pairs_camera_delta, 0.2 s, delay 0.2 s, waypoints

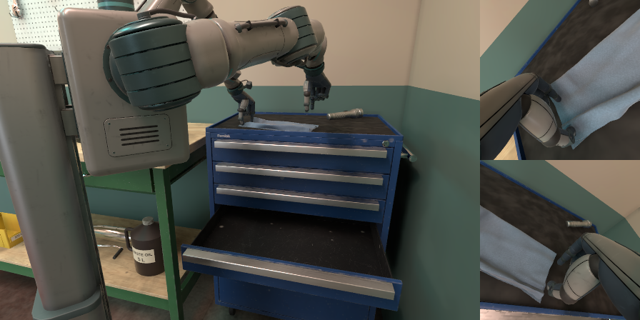R 248 -189 999, -7 93 35, 56 -25 79, 17, tips 15 22 122, 15 73 123, 7 36 87, -8 32 79, -18 32 70. L 30 -162 1175, 1 96 28, -57 23 -79, 31, tips 15 -12 121, 15 -81 122, 6 -36 86, -9 -32 78, -18 -32 70. Camera 606, -2 -95 -30

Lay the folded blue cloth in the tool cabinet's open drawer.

R: position x=+1 y=+0 z=+1 thumb thumb_x=+0 thumb_y=+0 thumb_z=+0 index index_x=+0 index_y=+0 index_z=+0 middle middle_x=+0 middle_y=+0 middle_z=+0 ring ring_x=+0 ring_y=+0 ring_z=-1 little little_x=+0 little_y=+0 little_z=+1 | L: position x=-1 y=-32 z=+0 rotation rx=-0.6 ry=-0.1 rz=+0.4 grip=+1 thumb thumb_x=+0 thumb_y=-2 thumb_z=+1 index index_x=+1 index_y=+8 index_z=+0 middle middle_x=+0 middle_y=+1 middle_z=-1 ring ring_x=+0 ring_y=+1 ring_z=-1 little little_x=+1 little_y=+0 little_z=+0
